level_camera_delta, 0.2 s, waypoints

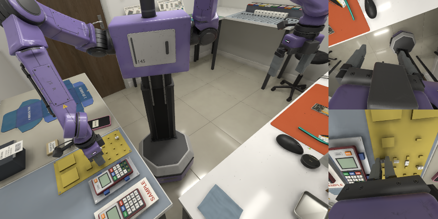R -296 535 311, 0 100 0, -65 0 76, 14. L 425 302 507, 0 100 0, -99 0 -11, 94. Base. Camera 559, -5 67 74, 100 7 0

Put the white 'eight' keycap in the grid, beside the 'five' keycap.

R513475495500501500496 L500500500 B500500500
